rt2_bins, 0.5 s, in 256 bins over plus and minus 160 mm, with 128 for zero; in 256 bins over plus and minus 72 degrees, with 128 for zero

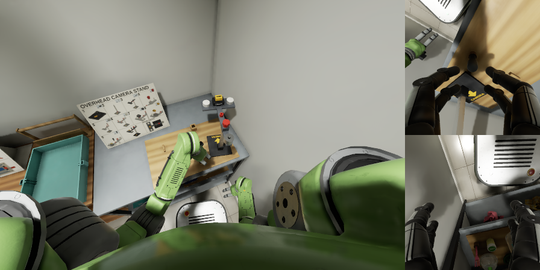R 216 -249 648, 0 0 -100, 0 100 0, 126, tips 18 -74 147, 18 74 147, -18 74 147, -18 -74 147. L 376 -34 986, 18 -18 -97, 72 70 0, 43, tips 19 30 147, 18 -29 147, -18 -29 147, -18 30 147. Base. Head -7 59. Camera 99 -9 1660, 52 -7 -85, -13 -99 0

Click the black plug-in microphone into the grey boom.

0 128 128 128 128 128 128 0 128 128 128 128 128 128 128 128 128 128 128 128 139 117 91 128 128 128 189 128 125 127 128 132 128 128 132 128 128 124 128 128 128 128 128 128
